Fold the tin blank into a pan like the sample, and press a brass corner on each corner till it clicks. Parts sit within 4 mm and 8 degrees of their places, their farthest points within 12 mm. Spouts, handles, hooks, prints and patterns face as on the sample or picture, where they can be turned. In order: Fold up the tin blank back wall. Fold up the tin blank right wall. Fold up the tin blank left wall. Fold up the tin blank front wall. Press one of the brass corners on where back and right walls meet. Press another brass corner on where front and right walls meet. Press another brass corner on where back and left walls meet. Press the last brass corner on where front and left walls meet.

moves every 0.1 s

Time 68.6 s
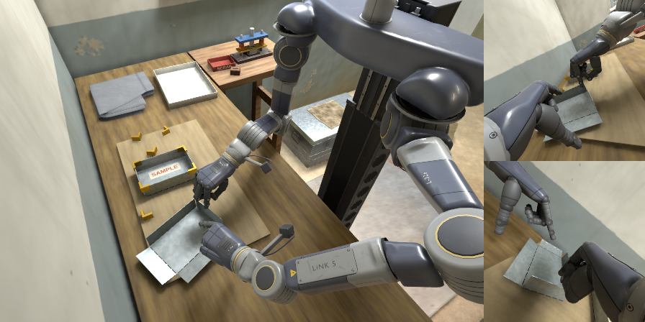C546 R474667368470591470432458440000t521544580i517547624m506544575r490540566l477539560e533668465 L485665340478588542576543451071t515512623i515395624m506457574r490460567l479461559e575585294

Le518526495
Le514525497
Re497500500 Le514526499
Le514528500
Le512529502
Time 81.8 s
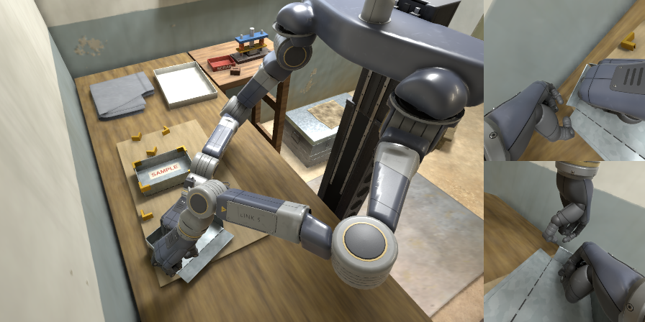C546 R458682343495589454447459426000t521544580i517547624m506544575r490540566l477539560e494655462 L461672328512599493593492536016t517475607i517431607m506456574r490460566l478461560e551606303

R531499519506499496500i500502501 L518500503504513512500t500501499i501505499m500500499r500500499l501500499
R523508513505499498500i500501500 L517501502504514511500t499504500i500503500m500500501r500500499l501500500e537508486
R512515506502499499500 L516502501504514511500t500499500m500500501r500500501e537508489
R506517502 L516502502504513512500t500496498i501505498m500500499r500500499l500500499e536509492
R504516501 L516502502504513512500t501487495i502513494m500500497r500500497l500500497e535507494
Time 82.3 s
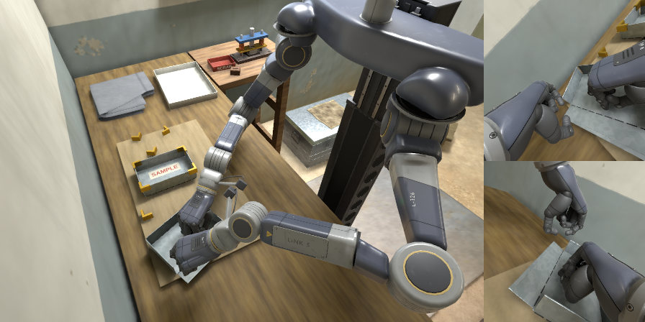C546 R470684349499591459446465423000t521544580i518546624m506544575r490540566l477539560e501659466 L470672330485599501599514509010t517471606i518436607m506457574r490460566l479461559e573611296

R505518501i500501500 L514506502504512510500t500500501i500499501m500499500r500500501l500500501e529505496
R505521500 L511512500504510508500t500506502i499492503m500500502r500500501l500500501e521504498
Ri500501500 L506520500502506504500m500500502r500500502e511509501
L501527499e502515504
R504521499 L499528500500500499500t500501500
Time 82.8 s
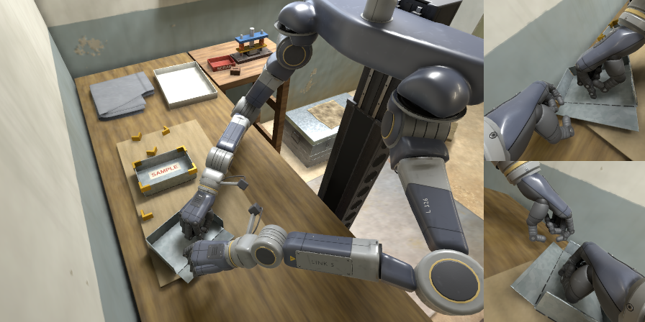C546 R470684350498590457447463424000t521544580i517547624m506544575r490540566l477539560e502659467 L475680331474596508596526495014t517474606i518433608m506456574r490460566l479461559e582616296

L498524501500500498500
L498517500
L498511500499500499500
L496507503
L493504505500500499500
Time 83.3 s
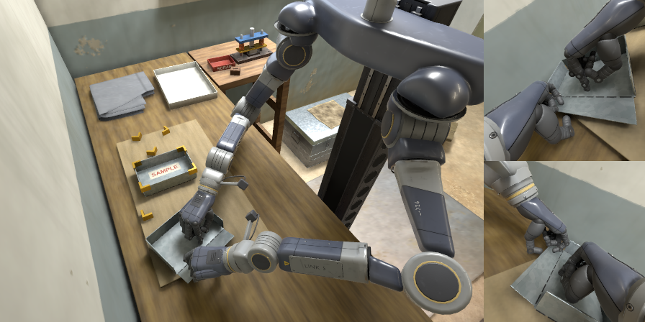C546 R470684350498590457447463424000t521544580i517547624m506544575r490540566l477539560e502659467 L474687332476597507597524495014t517474606i518433607m506456574r490460566l479461559e580621298

Ri499502500 L492503505i499499501
L492501505
L493498505
L493496505
L493493506501500502500
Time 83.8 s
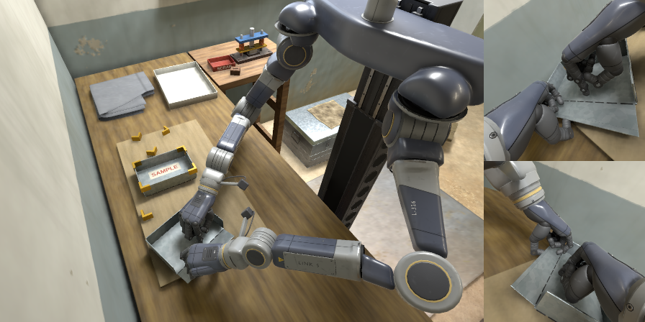C546 R470684350497591458447463424000t521544580i517547624m506544575r490540566l477539560e502659467 L472687333477597507597523495017t515476608i517432608m506456574r490460566l479461559e577621298

L492489507502500504500t502497499
L492487507503500507500t503496498
L493486507504500509500t503495497
Ri499503500 L492486508504500510500t504494496
L491486509504500510500t504493496
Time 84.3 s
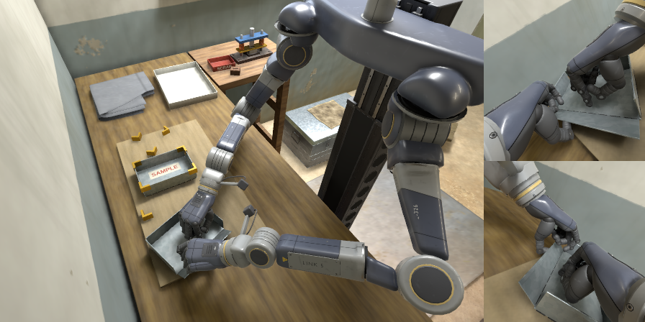C546 R470684350497591458447463424000t521544580i517547624m506544575r490540566l477539560e502659467 L469682336465593511593536496018t515477608i517432608m506456574r490460566l479461559e581627300

L492489508504500510500t504493496
Ri499504501 L493492507503500509500t504492497
L493493507502500506500t505492496
Ri499505501 L493494506t505491496
Ri499506501 Lt505490495
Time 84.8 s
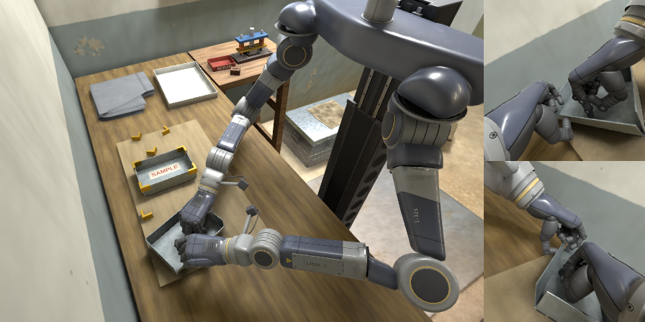C546 R470684350497591458447463424000t521544580i517548624m506544575r490540566l477539560e502659467 L466679338454588514588546497018t516477607i517432608m506456574r490460566l479461559e585634304

Ri499506501 L496496504
Ri499507501 Lt505490495
Ri499507501 Lt506490496
Ri499508502
hold
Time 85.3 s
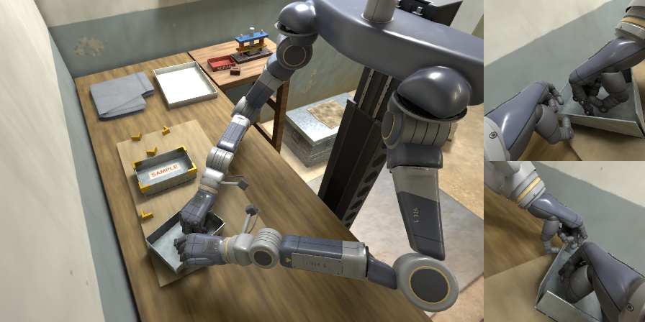C546 R470684350497591458447463424000t521544580i517548625m506544575r490540566l477539560e502659467 L466679338454588514588547497016t516475606i517432608m506456574r490460566l479461559e584634304

Ri498509502 Lt506491497
hold
hold
Ri498509502 L496497505t505492498
L495496506
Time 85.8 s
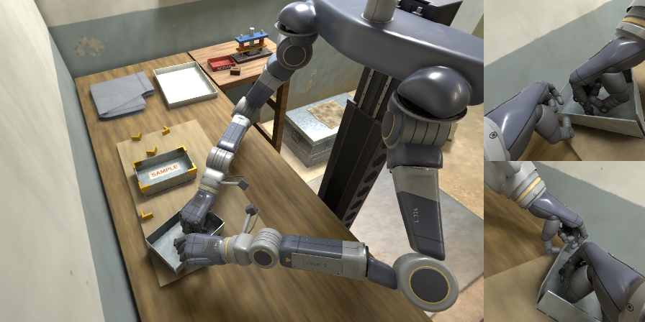C546 R470685350497591458447463424000t521544580i517549625m506544575r490540566l477539560e502660467 L466679338454588514588547497016t517475607i517432608m506456574r490460566l479461559e584634304

Ri498510502 L495496506
Ri498510502 L495497506
hold
Ri498510502 L496498504t506492498
hold
